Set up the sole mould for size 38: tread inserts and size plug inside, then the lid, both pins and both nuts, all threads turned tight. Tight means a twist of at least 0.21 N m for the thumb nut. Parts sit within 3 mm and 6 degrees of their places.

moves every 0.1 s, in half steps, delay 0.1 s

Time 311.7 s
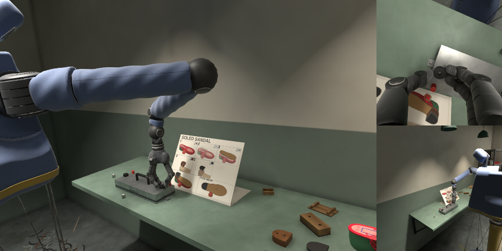C512 R459633566500600500403500525028t500474676i515524678m485525678e513502484

R497498500500404500500e501506496
R497498500500402500500
R497498500500400500500
R496496502500400500500e499490504
R494496501500400500500
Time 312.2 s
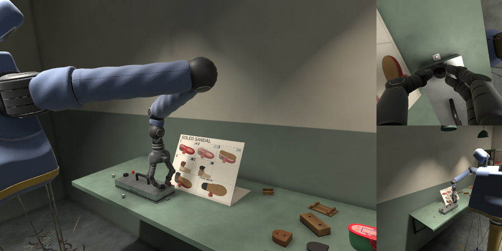C512 R459633566500600500419500441028t500474676i515524678m485525678e512501485

R494496501500398500500e499484504
R496498499500398500500
R497496500500398500500
R497498500500400500500e500490500
R496498499500400500500
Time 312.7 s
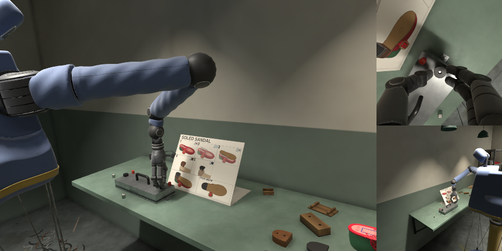C512 R459633566500600500497500400028t500474676i515524678m485525678e512498487

R496498499500398500500e498482506
R494496501499398502500
R496496499499398502500
R497498498502398501500e497488500
R497498498502398501500
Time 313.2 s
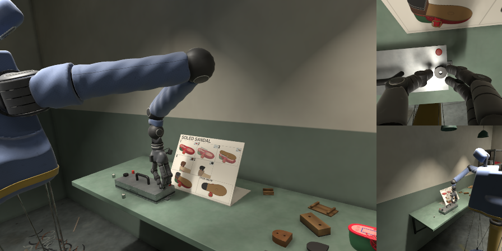C512 R459633566500600500577500437028t500474676i515524678m485525678e511493489

R497498498500400500500
R497500498500400500500
R497504498500404500500
R496508499500418500500
R497508500500440500500
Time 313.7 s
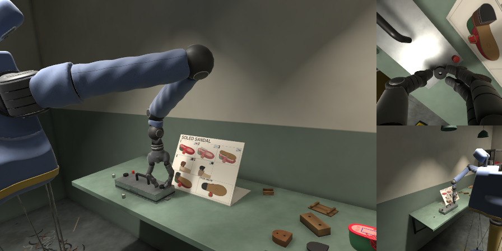C512 R458635566500600500599500517028t500474676i515524678m485525678e511491491

R498504499500470500500
hold
R497498498
hold
hold
R497498500t500502501i500498501m500496500
